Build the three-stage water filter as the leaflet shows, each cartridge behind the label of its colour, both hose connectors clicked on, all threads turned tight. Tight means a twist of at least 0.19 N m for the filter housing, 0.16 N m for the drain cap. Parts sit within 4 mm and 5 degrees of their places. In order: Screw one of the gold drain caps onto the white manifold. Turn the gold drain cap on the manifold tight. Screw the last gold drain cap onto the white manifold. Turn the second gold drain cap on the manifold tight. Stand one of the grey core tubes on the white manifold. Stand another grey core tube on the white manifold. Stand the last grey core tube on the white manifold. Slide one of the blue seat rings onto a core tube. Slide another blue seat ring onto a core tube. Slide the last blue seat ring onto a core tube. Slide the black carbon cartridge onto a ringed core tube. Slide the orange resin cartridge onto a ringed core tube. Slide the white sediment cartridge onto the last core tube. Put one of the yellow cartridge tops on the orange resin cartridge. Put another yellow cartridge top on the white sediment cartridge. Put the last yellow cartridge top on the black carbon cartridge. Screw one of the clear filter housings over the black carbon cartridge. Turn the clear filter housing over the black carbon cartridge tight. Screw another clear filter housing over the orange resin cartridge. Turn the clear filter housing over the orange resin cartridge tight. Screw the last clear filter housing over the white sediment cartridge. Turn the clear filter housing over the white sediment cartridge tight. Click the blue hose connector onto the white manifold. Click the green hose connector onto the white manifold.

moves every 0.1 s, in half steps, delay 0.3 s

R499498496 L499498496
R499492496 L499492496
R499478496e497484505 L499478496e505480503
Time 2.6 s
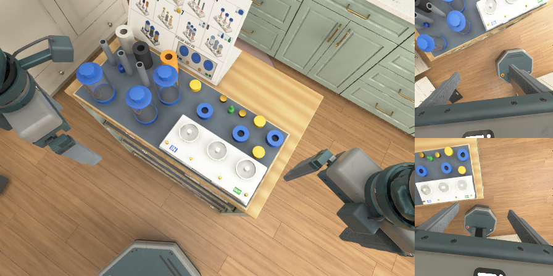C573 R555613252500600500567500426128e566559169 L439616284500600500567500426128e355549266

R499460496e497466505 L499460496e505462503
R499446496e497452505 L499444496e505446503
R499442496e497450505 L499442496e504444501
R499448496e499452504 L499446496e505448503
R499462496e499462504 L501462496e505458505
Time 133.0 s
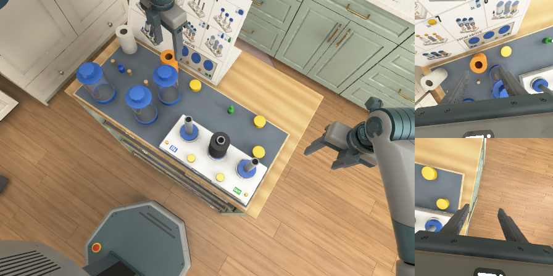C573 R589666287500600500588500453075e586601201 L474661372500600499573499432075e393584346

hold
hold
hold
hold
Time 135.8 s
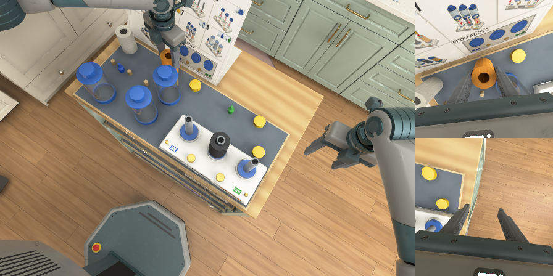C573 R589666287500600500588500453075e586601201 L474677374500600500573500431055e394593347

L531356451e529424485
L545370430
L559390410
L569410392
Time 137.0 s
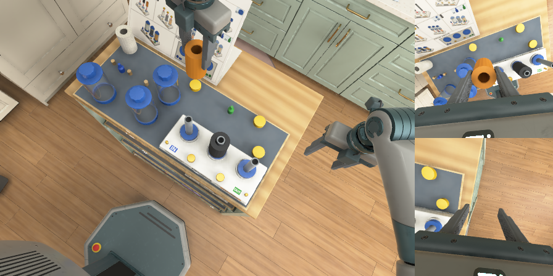C573 R589666287500600500588500453075e586600201 L499625337500600501573501431055e414562337

L585516370e604508441
L585522370e604514436
L583532374e601518431
L579540379e597524429
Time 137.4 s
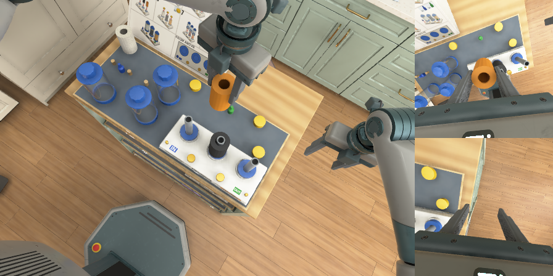C573 R590666287500600500588500453075e586601201 L515625314500600501573501431055e431560329

L567546396e584530436
L551550421e565536450
L528542451e541530469
L512524476
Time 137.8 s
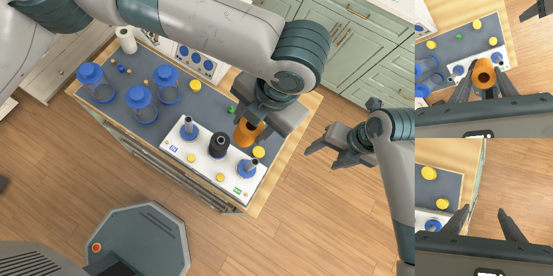C573 R590666287500600500588500453075e586601201 L530631292499600500573501431055e449562317

L502506493
hold
hold
hold
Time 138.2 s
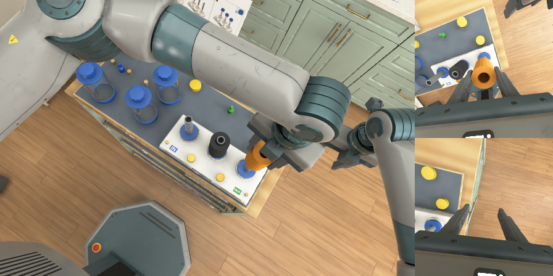C573 R590667287500600500588500453075e586601201 L538639281500600500573500431055e458566310

hold
hold
L494496499
L493496500
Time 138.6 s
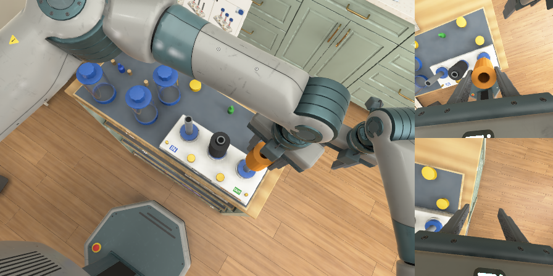C573 R589666287500600500588500453075e586600201 L538639281500600500573500431055e458567310

hold
hold
hold
L499504498
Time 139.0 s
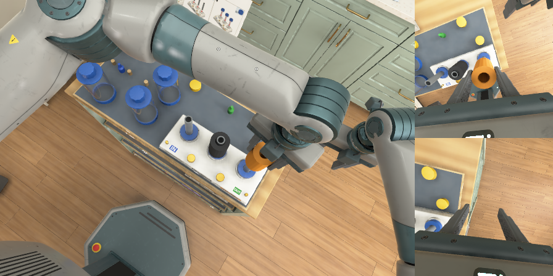C573 R590666287500600500588500453075e586601201 L538639281500600500573500431055e458566310

L499512498
L499520498
L497524500
L496518498
hold
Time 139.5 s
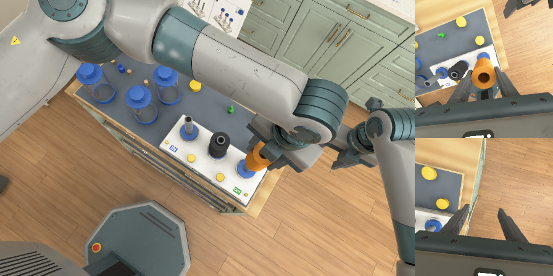C573 R590666287500600500588500453075e586601201 L538640281500600500573500431055e458567310

hold
hold
L496530501
L496564501
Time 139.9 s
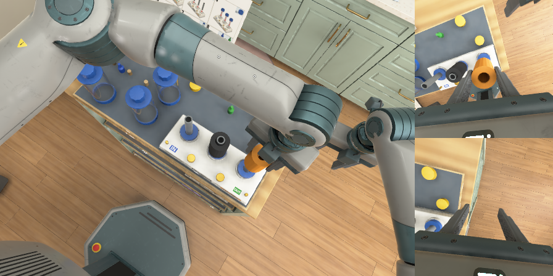C573 R590666287500600500588500453075e586601201 L538644281500600500573500431055e458569311

L496596501e511556504
L499600498
L497586500
L498566497
L496536498
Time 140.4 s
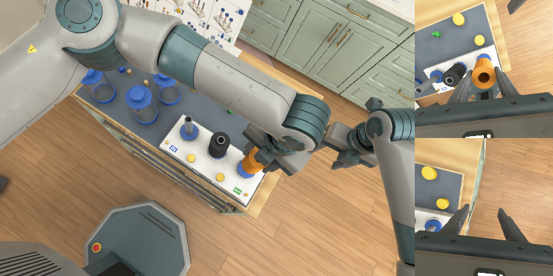C573 R589666287500600500588500453075e586601201 L538653281500600500573500431055e459575312

hold
hold
hold
L497500500500500500520
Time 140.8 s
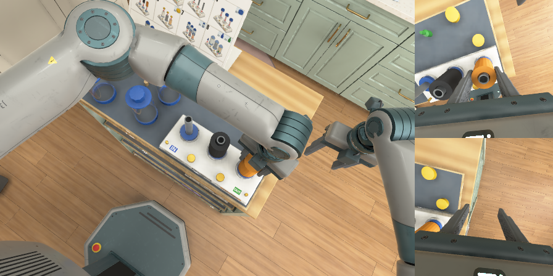C573 R590666287500600500588500453075e586600201 L538666281500600500573500431055e460582312

hold
hold
hold
L496490498
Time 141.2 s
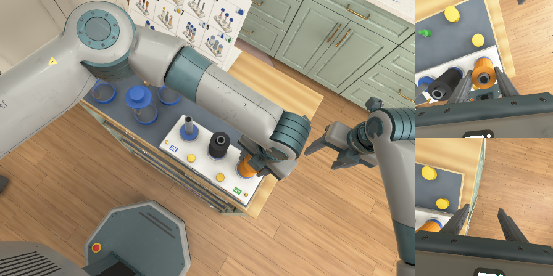C573 R590666287500600500588500453075e586600201 L538666281500600500573500431064e460583312

L496456498
L496416501
L487378510e484432502
L474364522e472422509
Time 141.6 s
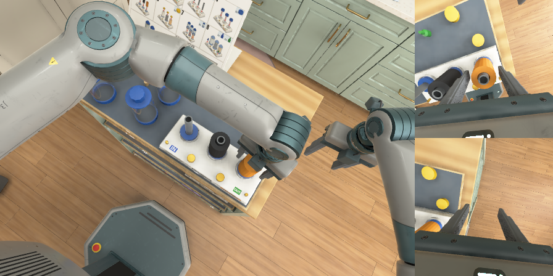C573 R590666287500600500588500453075e586600201 L538666281500600500573500431075e460583312

L452370549e449426529
L430392573e428442547
L410424596e407460566
L398452610e397478573
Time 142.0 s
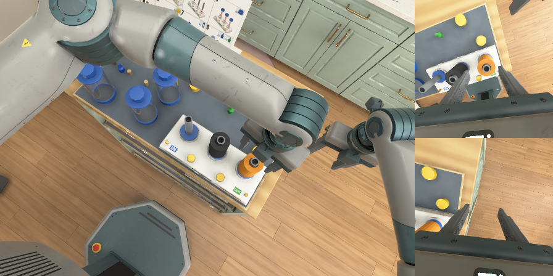C573 R590666287500600500588500453075e586600201 L536646283501600500573500431075e457572313

L392478615e390494574
L390494616e389506569
L390506616e390516564
L392514615e391524558
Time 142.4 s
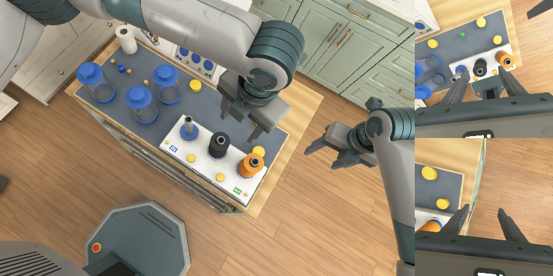C573 R589666287500600500588500453075e586600201 L521633300501600500573499431075e441563323

L392522615e390526551
L392528615e393528544
L393532617e395530537
L393536614e400532531
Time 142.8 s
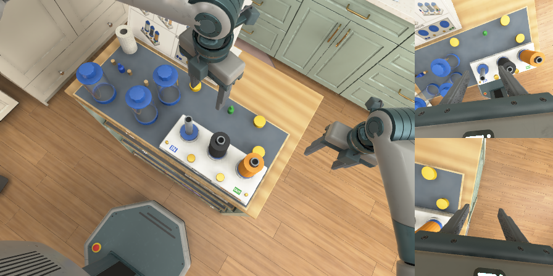C573 R590666287500600500588500453075e586600201 L502635321501600500573499431075e420564335

L393538614
L393542614
L395544613
L395546613e420536511
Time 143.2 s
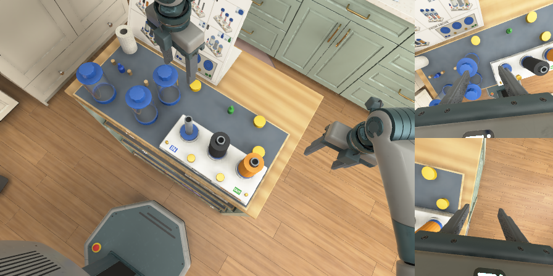C573 R589666287500600500588500453075e586600201 L484641341501600500573499431075e400569343

L395548610e428536507
L396550612e432534504
L397552609e445538504
L398554607e454538502
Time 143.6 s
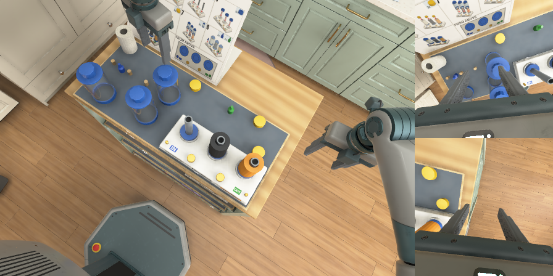C573 R589666287500600500588500453075e586601201 L466649361501600499573499431075e383576346

L401556608e460540500
L403556604e470538500
L415548590
L432538572
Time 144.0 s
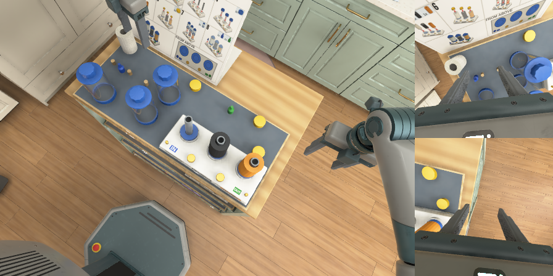C573 R589666287500600500588500453075e586600201 L448658381500600499573499431075e371582346

L460522543
L482508519
hold
L499496498
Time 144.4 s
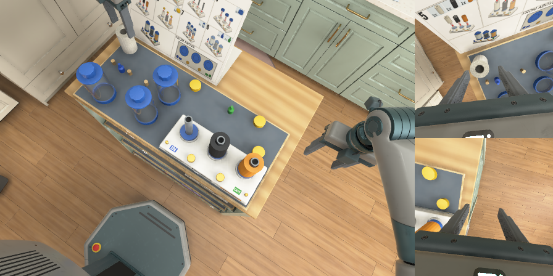C573 R589666287500600500588500453075e586601201 L434667397501600499573499431075e366587346

hold
hold
hold
L500498497
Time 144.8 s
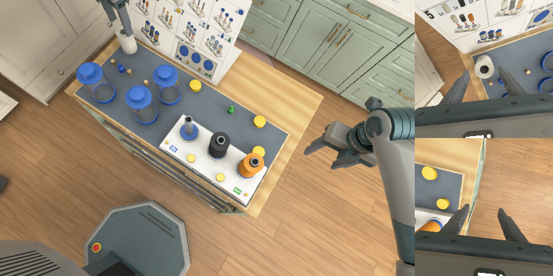C573 R589666287500600500588500453075e586600201 L433668398500600500573500431075e365588346

L502498496
hold
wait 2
L499510496
L499526496
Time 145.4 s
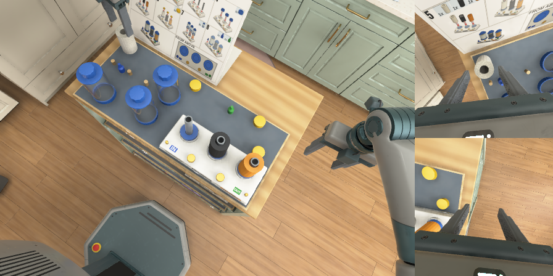C573 R589666287500600500588500453075e586600201 L433668398500600500573500431075e365588346

L498544497
L499554498
L499556498
L500546497
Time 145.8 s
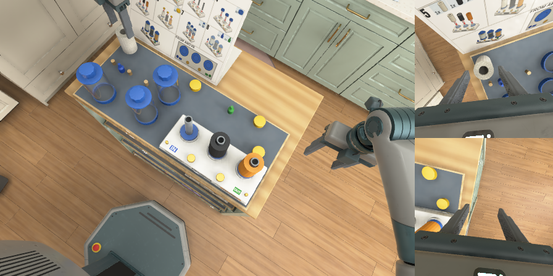C573 R589666287500600500588500453075e586600201 L433670398500600500573500431075e365589346

L500530497
hold
hold
hold
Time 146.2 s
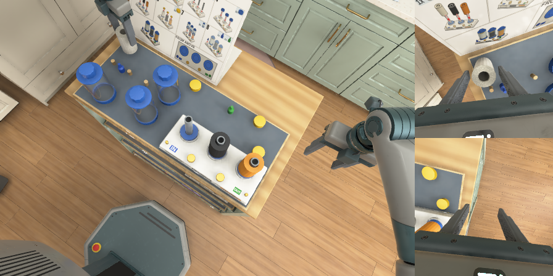C573 R589666287500600500588500453075e586600201 L433680398500600500573500431075e366594346

R499498498500500500485 L499498498500500500460
L499498498500500500460e511496502
L499498498500500500460
L499498498500500500490
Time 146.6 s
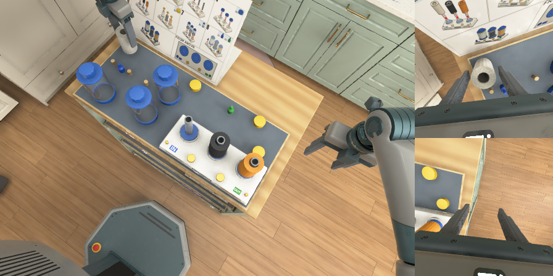C573 R589666287500600500588500453075e586600201 L433681398500600500573500431074e366595346

R494500499 L499492496500500500490
R465512507 L502462493500500500490
R429528516 L506426485
R395544524 L520392467
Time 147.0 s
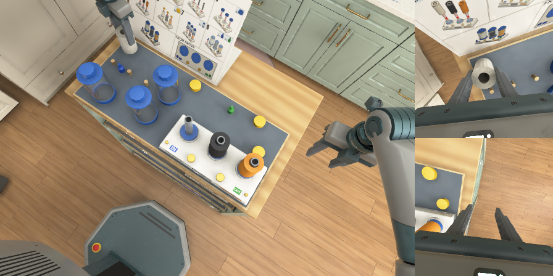C573 R589666287500600500588500453060e586601201 L433681398500600500573500431053e367595346

R376554529 L532382446e503442498
R367558530 L549384425e513438498
R371556532 L556394412
R388550528 L566406402
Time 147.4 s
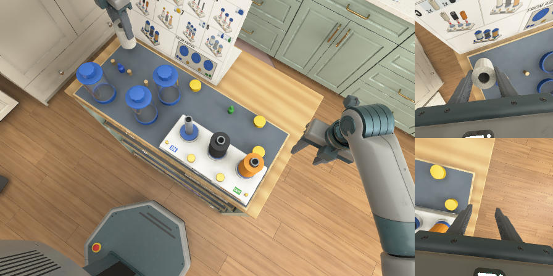C573 R577672290500600500588500453060e585603204 L435668395501600500573500431053e365590346

R411538522 L568416395
R444522512 L572424390
R474508505 L575430387e550456497
R493502498 L577436383
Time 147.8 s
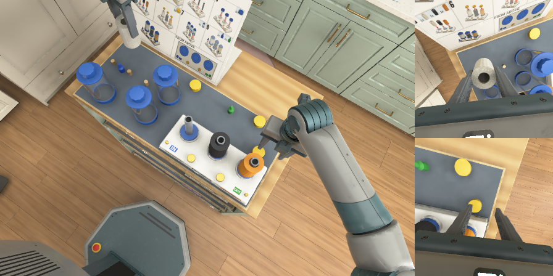C573 R556682296501600500588499453060e581610213 L445650380500600501573500431053e366580345

L579442382
L579450379
L579456379e578462491
L581462378
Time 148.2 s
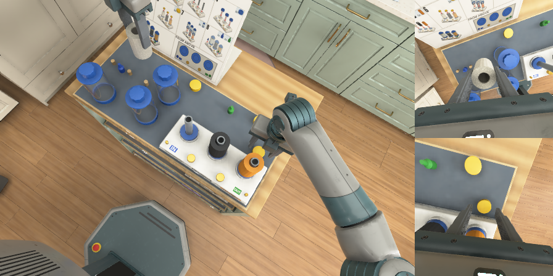C573 R551684297500600500588500453060e579612217 L459638360500600500573500431053e373572345

L581468378
L581478375
L581488375
L577508383e601490478
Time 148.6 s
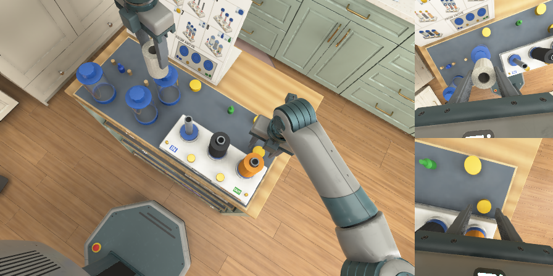C573 R551684297500600500588500453060e579612217 L473631340500600500573500431053e386565343

L570528394e594500479
L549548422
L528554451499498498500
L510540480
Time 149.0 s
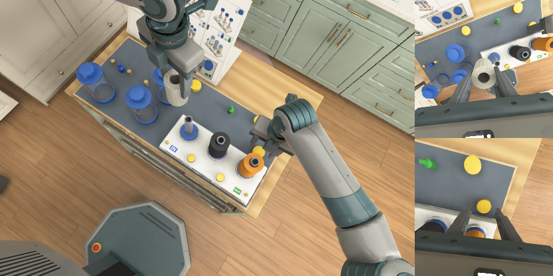C573 R551684297500600500588500453060e579612217 L487630319500600500573500431053e403561340

R496496501 L501520492
hold
hold
hold
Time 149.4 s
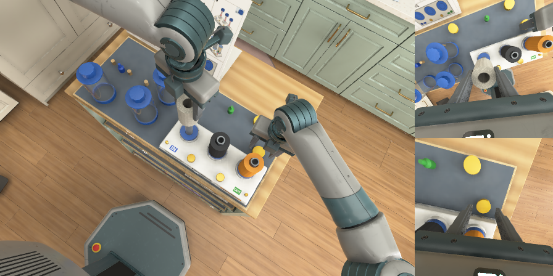C573 R551684297500600500588500453060e579612217 L493639310500600500573500432053e413563338

L497504500
L496514501
L494524499
L494526499
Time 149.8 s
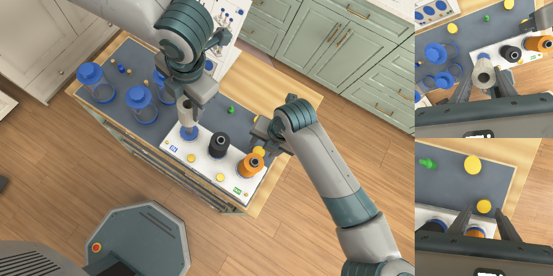C573 R551684297500600500588500453060e579612217 L493639310500600500573500432053e413564338

L496520498
hold
hold
hold
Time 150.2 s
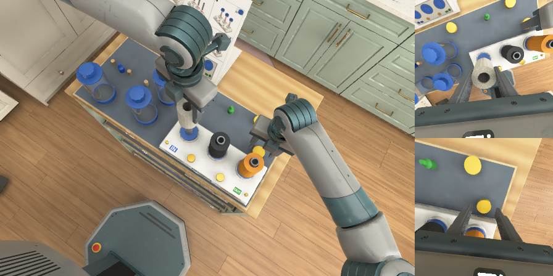C573 R551684297500600500588500453060e579612217 L493643310500600500573500432053e413566339

R499518498 L497530500
R499536498e495516504 L497564500
R497546500e494520505 L497596500
R497538500e495516504 L497602500
R497526500 L497588500
